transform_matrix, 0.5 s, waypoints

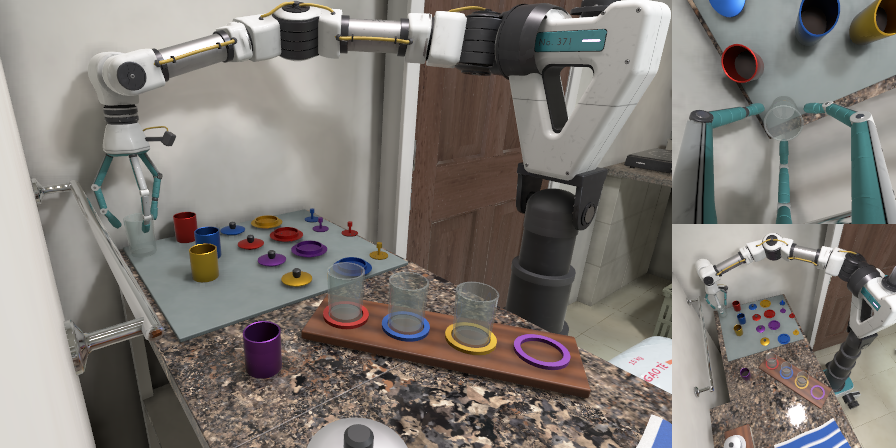R 676 -519 989, 0 0 -100, 82 57 0, 69, tips 0 -41 199, 35 21 199, -35 20 200. Base. Camera 840 416 1310, -55 -76 -35, -81 58 1
matrix: -0.571 0.821 -0.001 0.676 0.821 0.571 0.002 -0.519 0.002 0.000 -1.000 0.989; gripper: 0.069; thumb: 0.000 -0.041 0.199; index: 0.035 0.021 0.199; middle: -0.035 0.020 0.200
base: 0.000 0.000 0.000

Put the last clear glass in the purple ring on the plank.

gripper: 0.050; thumb: 0.000 -0.032 0.199; index: 0.027 0.016 0.199; middle: -0.026 0.015 0.199
